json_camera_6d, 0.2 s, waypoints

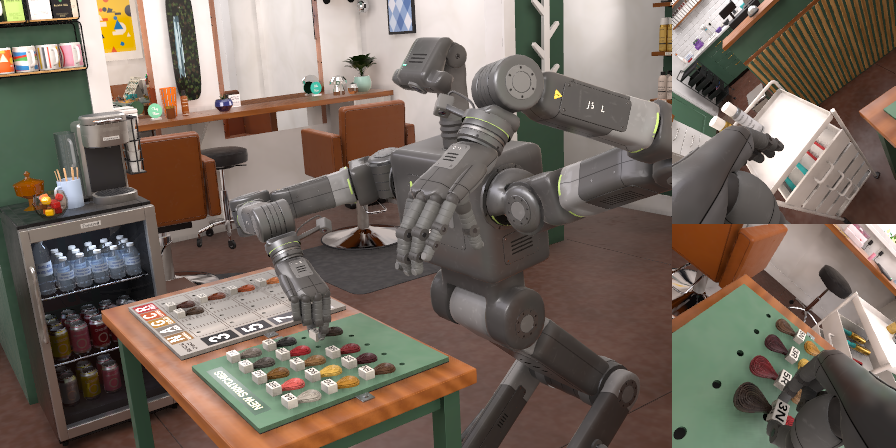R -37 197 1366, 8 96 26, 53 18 -83, 8, tips 15 30 124, 15 64 125, 6 43 71, -10 40 63, -21 40 57. L 133 34 929, 8 96 26, 84 -20 50, 96, tips 15 12 123, 21 -106 124, 4 -106 125, -13 -107 122, -28 -104 102. Base. Camera 1430, -8 -96 -26
{"right": {"position": [-0.037, 0.197, 1.366], "rotation": [0.844, -0.201, 0.498, 0.531, 0.179, -0.828], "gripper": 0.008, "thumb": [0.015, 0.030, 0.124], "index": [0.015, 0.064, 0.125], "middle": [0.006, 0.043, 0.071], "ring": [-0.010, 0.040, 0.063], "little": [-0.021, 0.040, 0.057]}, "left": {"position": [0.133, 0.034, 0.929], "rotation": [-0.532, -0.178, 0.828, 0.843, -0.205, 0.497], "gripper": 0.096, "thumb": [0.015, 0.012, 0.123], "index": [0.021, -0.106, 0.124], "middle": [0.004, -0.106, 0.125], "ring": [-0.013, -0.107, 0.122], "little": [-0.028, -0.104, 0.102]}, "base": [0.000, 0.000, 0.000]}

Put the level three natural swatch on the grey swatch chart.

{"right": {"position": [-0.058, 0.177, 1.371], "rotation": [0.844, -0.207, 0.494, 0.528, 0.168, -0.832], "gripper": 0.000, "thumb": [0.016, 0.047, 0.119], "index": [0.018, 0.047, 0.120], "middle": [0.006, 0.043, 0.069], "ring": [-0.010, 0.040, 0.061], "little": [-0.020, 0.041, 0.055]}, "left": {"position": [0.133, 0.034, 0.929], "rotation": [-0.531, -0.176, 0.829, 0.843, -0.204, 0.497], "gripper": 0.096, "thumb": [0.015, 0.012, 0.123], "index": [0.021, -0.106, 0.124], "middle": [0.004, -0.106, 0.125], "ring": [-0.013, -0.107, 0.122], "little": [-0.028, -0.104, 0.102]}, "base": [0.001, 0.000, 0.000]}
